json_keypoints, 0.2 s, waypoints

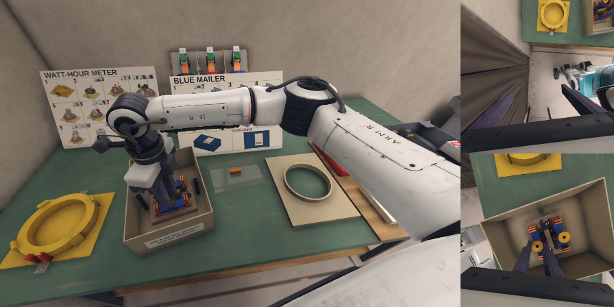R 442 42 76, 0 0 -100, 89 -45 0, 27. L 138 506 413, 0 0 -100, 0 -100 0, 128. Base. Head -20 44. Camera 147 -28 489, 68 -25 -69, -34 -94 0
{"right": {"points": [442.2, 41.4, 196.1, 420.9, 52.1, 76.1, 462.8, 31.0, 76.0]}, "left": {"points": [138.1, 506.2, 532.7, 138.1, 432.3, 412.7, 138.1, 580.3, 412.8]}, "base": [0.0, 0.0, 0.000], "head": [-0.350, 0.768]}

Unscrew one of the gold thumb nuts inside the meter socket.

{"right": {"points": [442.7, 41.5, 195.4, 419.6, 58.1, 75.5, 465.0, 25.4, 75.3]}, "left": {"points": [139.3, 506.0, 532.2, 139.3, 432.0, 412.2, 139.3, 580.0, 412.3]}, "base": [0.0, 0.0, -0.001], "head": [-0.345, 0.767]}
